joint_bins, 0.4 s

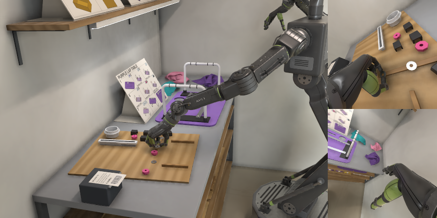R joints 51 79 -7 129 -94 103 -139, 353 -344 411, -1 0 -100, 100 -1 -1, 96, tips 15 -12 123, 21 106 124, 4 106 125, -13 107 122, -28 104 102. L joints 28 66 -44 49 62 -32 32, 440 699 13, 1 1 -100, -73 -68 -1, 9, tips 18 -30 107, 18 -62 108, 7 -44 65, -10 -41 58, -21 -40 53. Torso joints 465. Base. Camera -486 1720 742, 61 -71 -36, -77 -64 -5

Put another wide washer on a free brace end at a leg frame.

127 128 128 128 128 128 128 255 128 128 128 128 128 128 128 128 128 128 128 128 128 128 128 124 145 130 157 120 115 149 0 128 128 128 128 128 128 128 127 128 127 127 127 128 128 128 128 128 128 128
